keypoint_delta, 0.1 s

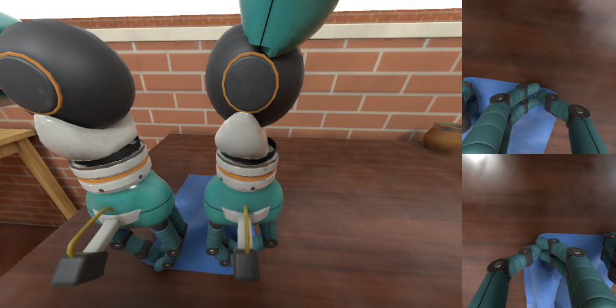R 12 242 133, -2 100 1, -100 -2 0, 0, tips 0 -5 143, 12 2 144, -12 7 146. L -110 242 130, 2 100 1, -100 2 0, 0, tips 0 5 143, 12 -7 146, -12 -5 145. Base. Head 0 29. Camera 261, 0 48 88, 100 0 0

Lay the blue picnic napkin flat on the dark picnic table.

R503500500510500500490500500t500491503i500511502m500506501 L498500500501500500501500500t500502500i500499499m500498500 B500500500
